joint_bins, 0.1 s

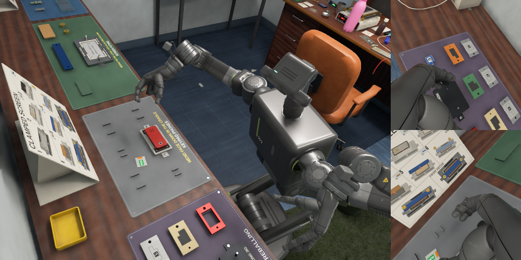R joints 85 69 -39 125 74 -85 121, 509 -255 1045, 42 70 -58, 68 -66 -31, 71, tips 15 4 124, 24 88 126, 6 91 125, -10 40 66, -21 39 60. L joints 66 127 0 140 117 -83 144, 306 323 1106, 68 -38 -63, -11 -90 42, 96, tips 15 12 123, 21 -106 124, 4 -106 125, -13 -107 122, -28 -104 102. Torso joints 165. Base. Camera 686 520 1746, -31 -61 -73, -94 33 11

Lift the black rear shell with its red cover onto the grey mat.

127 127 126 128 127 129 114 166 128 128 128 128 126 128 128 128 128 128 128 128 128 128 128 128 128 128 128 128 128 128 255 128 128 128 128 128 128 128 128 128 128 128 128 128 128 128 128 128 128 128
